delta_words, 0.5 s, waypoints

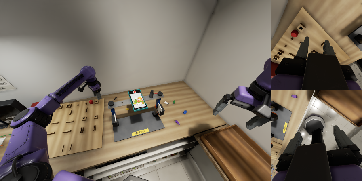R 363 326 197, 0 100 0, 84 0 -55, 94. L -290 541 510, 0 100 -1, 71 -1 -70, 44. Base. Camera 683, 0 69 73, 100 0 0

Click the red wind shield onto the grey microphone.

R right 0 L left 99 down 78 away 41 tipaway 1 cw 20 B500500500
